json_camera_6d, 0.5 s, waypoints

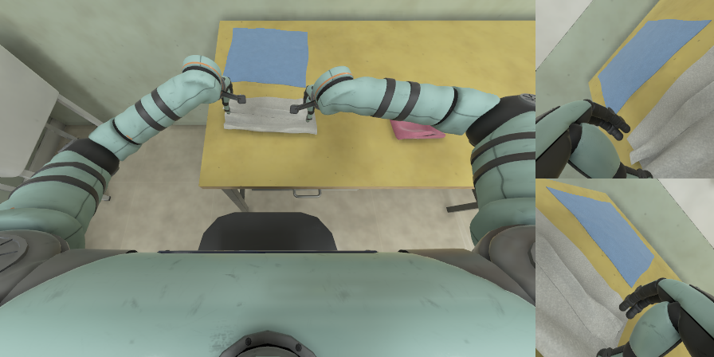R 125 -214 561, 0 31 95, 0 -95 31, 50, tips 13 8 104, 18 71 105, 4 70 105. L -124 -242 570, 0 30 95, -1 95 -30, 50, tips 12 -8 104, 18 -71 105, 3 -71 105. Base. Head 0 63. Camera 1325, 0 -32 -95
{"right": {"position": [0.125, -0.214, 0.561], "rotation": [-1.000, -0.003, 0.001, 0.004, -0.952, 0.306], "gripper": 0.050, "thumb": [0.013, 0.008, 0.104], "index": [0.018, 0.071, 0.105], "middle": [0.004, 0.070, 0.105]}, "left": {"position": [-0.124, -0.242, 0.570], "rotation": [1.000, 0.007, -0.004, -0.008, 0.954, -0.301], "gripper": 0.050, "thumb": [0.012, -0.008, 0.104], "index": [0.018, -0.071, 0.105], "middle": [0.003, -0.071, 0.105]}, "base": [0.000, 0.000, 0.000], "head": [-0.001, 1.100]}

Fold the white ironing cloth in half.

{"right": {"position": [0.144, -0.217, 0.553], "rotation": [-0.995, 0.091, -0.028, -0.096, -0.949, 0.300], "gripper": 0.043, "thumb": [0.013, 0.015, 0.104], "index": [0.018, 0.067, 0.105], "middle": [0.004, 0.067, 0.105]}, "left": {"position": [-0.126, -0.243, 0.577], "rotation": [0.998, 0.060, -0.020, -0.063, 0.969, -0.239], "gripper": 0.050, "thumb": [0.013, -0.008, 0.104], "index": [0.018, -0.071, 0.105], "middle": [0.003, -0.071, 0.105]}, "base": [0.000, 0.000, 0.000], "head": [-0.002, 1.099]}
